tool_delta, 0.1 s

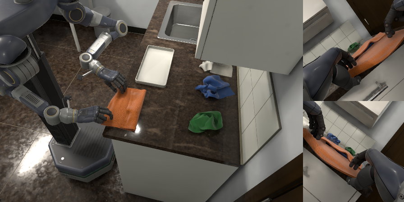R -180 843 554, 69 72 7, 72 -69 7, 25, tips 15 26 124, 24 66 125, 6 66 125, -10 40 66, -22 39 59. L -139 843 724, 52 79 -32, -68 61 40, 31, tips 16 -23 124, 21 -70 125, 4 -69 126, -13 -69 122, -28 -71 109. Base. Camera 1761, 3 79 62, 100 -3 0

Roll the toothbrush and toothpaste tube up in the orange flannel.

R500499497500500500492t500504500i500495500m500495500r500500500l500500500 L500502496500500500491t499493500i500505500m500506500r500505500l500505500 B500500500
